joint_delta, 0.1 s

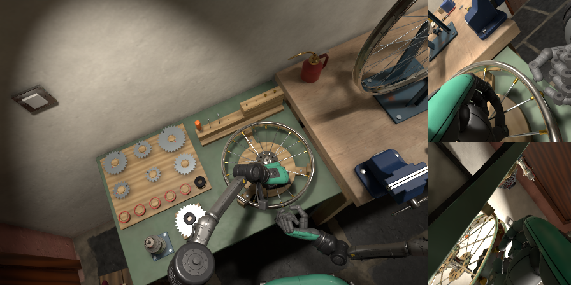R joints 58 26 -114 92 -84 -53 46, 459 77 76, 96 20 19, -20 98 -1, 6, tips 18 32 106, 18 62 108, 6 44 73, -10 41 64, -22 41 57. L joints 97 34 -120 76 -43 43 116, 529 98 81, -3 3 -100, -16 99 3, 0, tips 18 -39 106, 20 -52 108, 6 -44 64, -10 -42 58, -22 -41 52. Torso joints 330. Base. Camera 245 224 1181, 40 6 -91, -11 -99 -11

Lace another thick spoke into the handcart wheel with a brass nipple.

R501499501494497502507500t500501500i500500500m500500501r500500501l500500500 L500501499502499499501500t501497499i500503498m500500500r500500500l500500500 B500500500
